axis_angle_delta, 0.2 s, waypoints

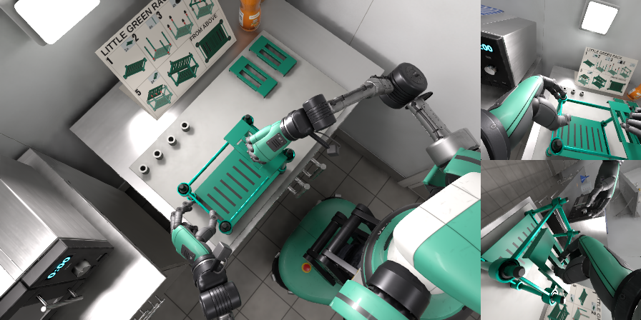R 518 52 233, 48 -2 -88, 2 100 -1, 1, tips 15 36 124, 16 59 125, 6 45 63, -10 43 56, -22 42 51. L 509 272 289, 30 -68 -67, -91 -41 0, 42, tips 15 -18 124, 24 -75 125, 7 -76 125, -10 -40 66, -21 -39 60. Base. Camera 382 273 1069, 17 -20 -97, -76 -65 0

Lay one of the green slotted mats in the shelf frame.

right position: -0.2 0.2 -0.8; rotation: 0.52 0.56 0.64 0.5; gripper: 0.0; thumb: 0.0 0.3 -0.1; index: 0.0 -0.4 -0.1; middle: 0.0 -0.1 0.2; ring: 0.0 0.0 0.2; little: 0.1 0.0 0.2
left position: 0.0 0.0 0.0; gripper: 4.2; thumb: 0.0 0.0 0.0; index: 0.0 0.0 0.0; middle: 0.0 0.0 0.0; ring: 0.0 0.0 0.0; little: 0.0 0.0 0.0
base: 0.0 0.0 0.0
